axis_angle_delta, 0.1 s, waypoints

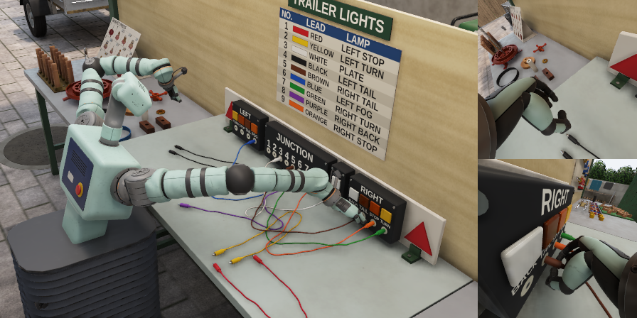R 739 -569 849, 57 -3 -82, 0 -100 3, 7, tips 14 26 90, 15 52 91, 5 38 52. L 540 312 992, 33 -30 -90, -16 -95 26, 12, tips 15 -22 90, 14 -57 91, 5 -37 62. Base. Camera -385 -1573 1918, 47 73 -50, 84 -54 0

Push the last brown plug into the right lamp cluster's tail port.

right position: 0.0 0.0 0.0; rotation: -0.32 -0.25 0.91 0.4; gripper: 1.1; thumb: 0.0 -0.4 0.0; index: -0.1 0.4 0.0; middle: 0.0 -0.1 0.6
left position: 0.0 0.0 0.0; gripper: 1.2; thumb: 0.0 0.0 0.0; index: 0.0 0.0 0.0; middle: 0.0 0.0 0.1
base: 0.0 0.0 0.0
